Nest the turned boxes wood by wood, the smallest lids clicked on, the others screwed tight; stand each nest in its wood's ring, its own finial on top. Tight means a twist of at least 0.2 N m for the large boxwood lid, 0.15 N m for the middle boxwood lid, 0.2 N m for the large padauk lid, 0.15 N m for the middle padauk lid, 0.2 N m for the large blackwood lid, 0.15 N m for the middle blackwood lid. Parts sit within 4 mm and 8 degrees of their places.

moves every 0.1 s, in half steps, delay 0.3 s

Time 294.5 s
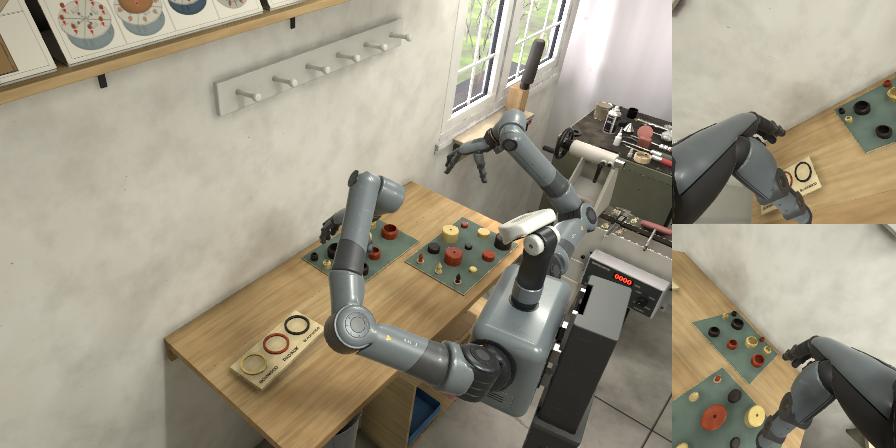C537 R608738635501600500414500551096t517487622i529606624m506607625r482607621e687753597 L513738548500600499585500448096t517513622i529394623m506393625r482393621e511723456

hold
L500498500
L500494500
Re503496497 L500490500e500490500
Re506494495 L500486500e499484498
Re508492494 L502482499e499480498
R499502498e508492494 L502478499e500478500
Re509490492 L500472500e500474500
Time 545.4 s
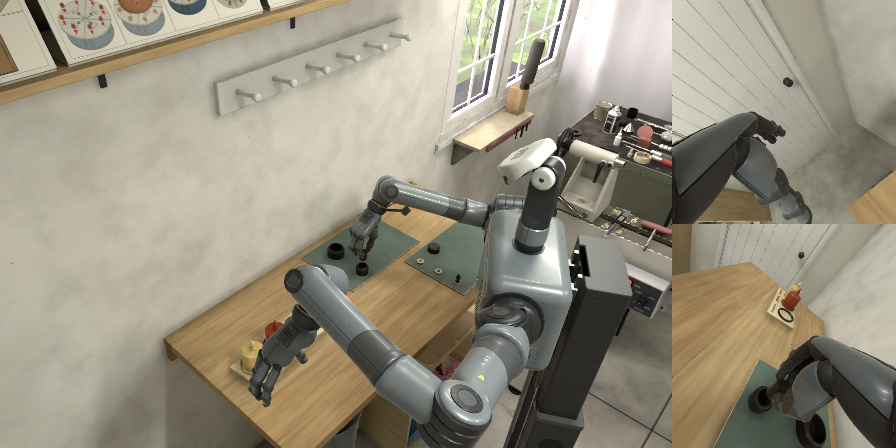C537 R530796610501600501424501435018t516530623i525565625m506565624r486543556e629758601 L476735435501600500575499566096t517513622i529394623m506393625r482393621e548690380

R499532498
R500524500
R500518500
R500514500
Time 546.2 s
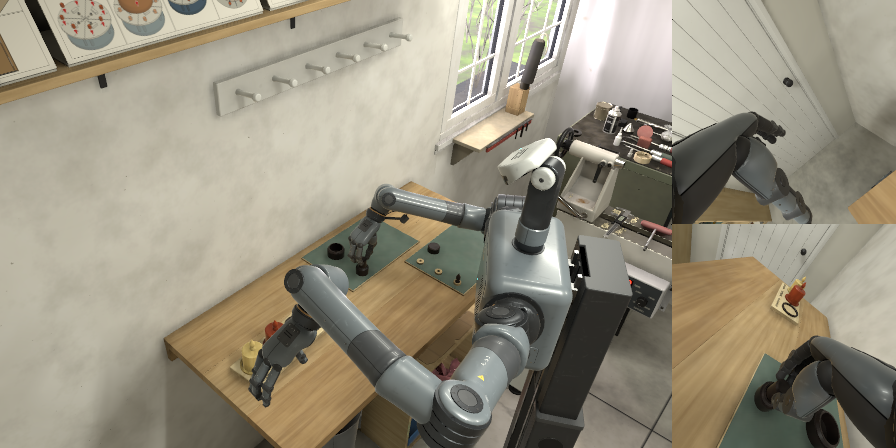C537 R530804610501600501424501435018t516530623i525565625m506565624r486543556e629760599 L476735435501600500575499566096t517513622i529394623m506393625r482393621e548690380

hold
hold
hold
hold
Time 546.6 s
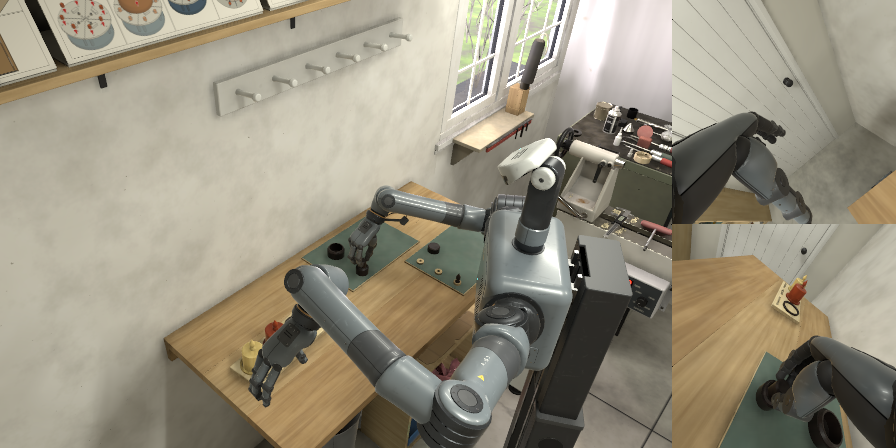C537 R530806611501600501424501435018t517530623i525565625m506565624r486543556e629760599 L476735435501600500575499566096t517513622i529394623m506393625r482393621e548690380

R500508500t500507498i500496499m500497499
R500514500t499500500i500499500m500499500
R500512500t500499500i500501500m500501500
R500508500t500499500i500502500m500502500
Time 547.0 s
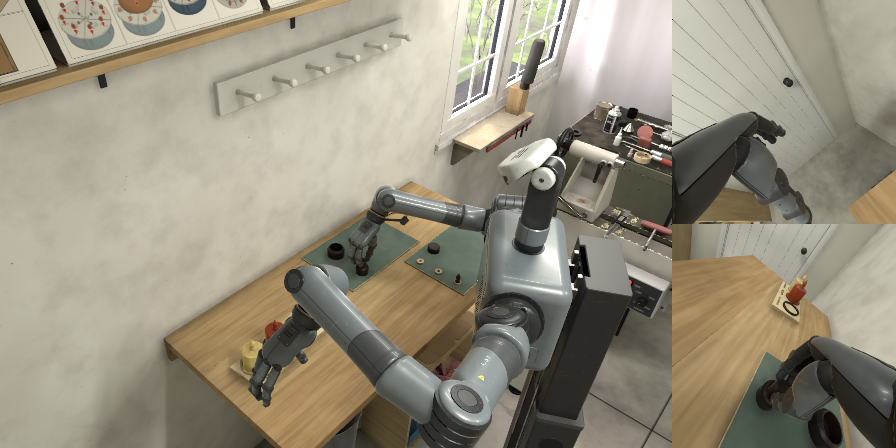C537 R530806610501600501424501435018t518530623i525565625m506565624r486543556e629760599 L476735435501600500575499566096t517513622i529394623m506393625r482393621e548690380

Rt501499500i500503500m500503500
Rt500498500i500503500m500503500
Rt500492500i501508500m500510500r500498504
R504496502t500486500i501512500m500513500r500497506
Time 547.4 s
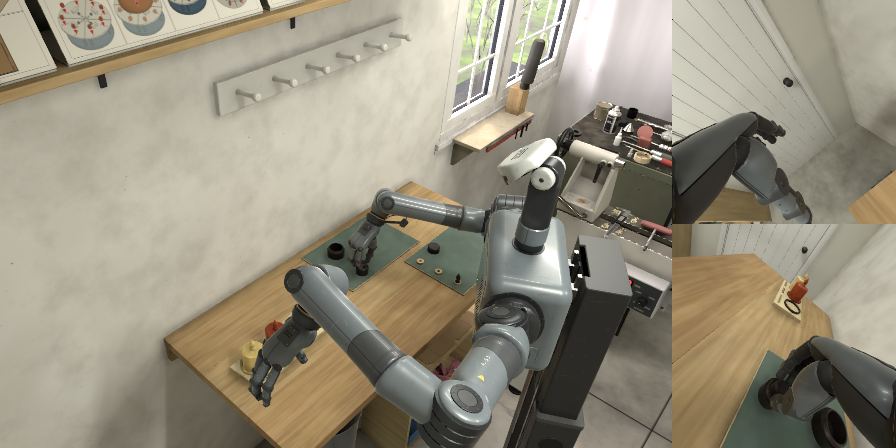C537 R530808611501600501424501435022t517528624i525566625m506566624r486543556e629761599 L476735435501600500575499566096t517513622i529394623m506393625r482393621e548690380

R516478513t500488500i501511500r500498507
R536464528500502500500r500499505
R568470548500508500500r500500504
R594482565500514500500
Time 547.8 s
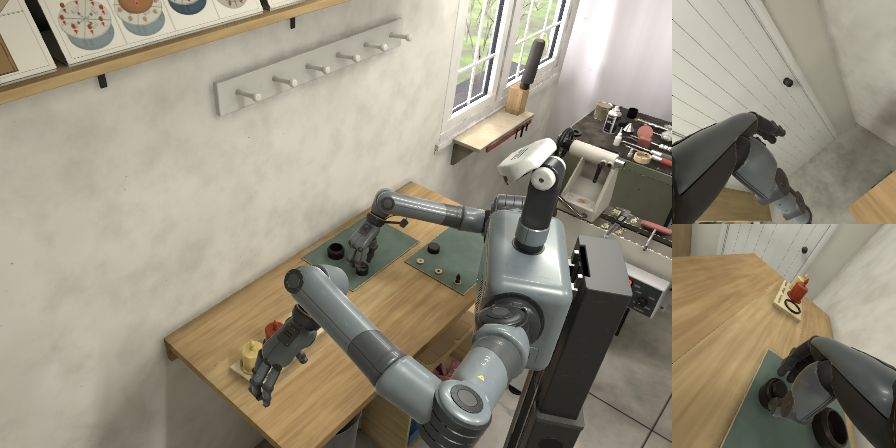C537 R530808611501600501424501435044t517518624i526577625m506578624r487541561e630760599 L476735435501600500575499566096t517513622i529394623m506393625r482393621e548690380

R611492570500516500500
R616498563500516500500
R618502556499516498500
R620502549499516498500
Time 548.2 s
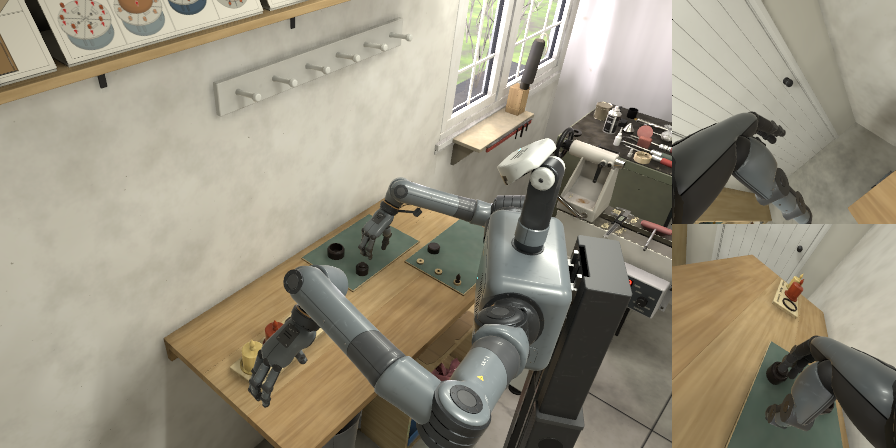C537 R546802623500600502419501441051t517513624i527581625m506581624r487540566e644756597 L476735435501600500575499566096t517513622i529394623m506393625r482393621e548690380

R621502541500516500500
R620504534502516499500
R601506523500514497500
R573508513499510498500
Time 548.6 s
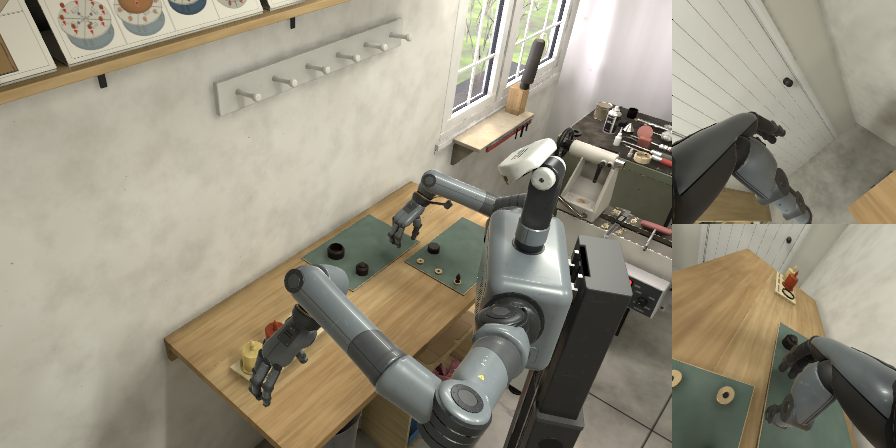C537 R572802635500600501413500451051t517513624i527581625m506581624r487540566e660753588 L476735435501600500575499566096t517513622i529394623m506393625r482393621e548690380

R538508508
R514506504
hold
hold
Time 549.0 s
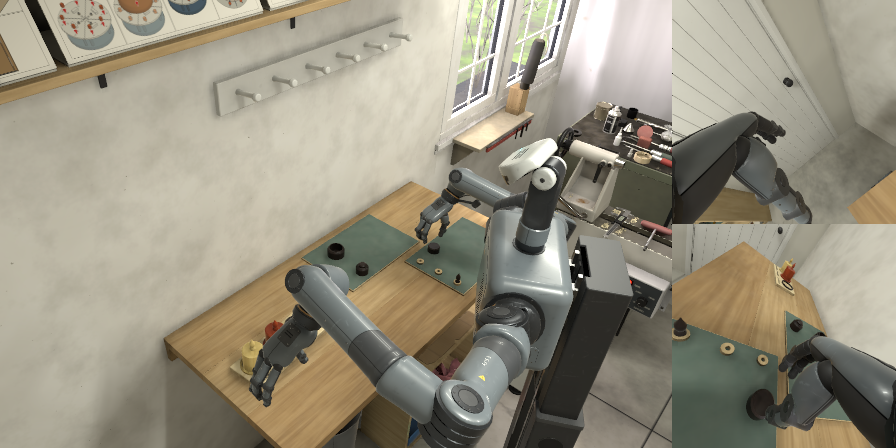C537 R592803639500600501409500459051t517513624i527581625m506581624r487540566e667752582 L476735435501600500575499566096t517513622i529394623m506393625r482393621e548690380

hold
R499524498
R499546498
R500546500
